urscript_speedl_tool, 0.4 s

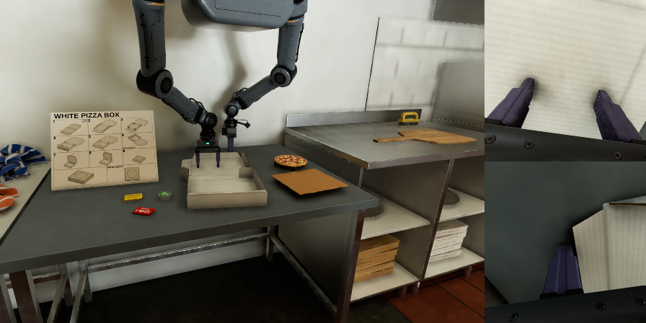R -52 430 1509, 0 100 0, 15 0 -99, 0. L -148 447 1298, 0 100 0, -99 0 -14, 81. Base. Camera 461, 1 31 95, 100 -2 0

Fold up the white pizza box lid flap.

speedl(in_tool([0.000, 0.027, 0.039, 0.00, 0.00, 0.00]), a=5) # right
rq_move(254) # right
speedl(in_tool([0.000, 0.000, 0.000, 0.00, 0.00, 0.00]), a=5) # left
rq_move(37) # left
set_base([0.000, 0.000, 0.000])
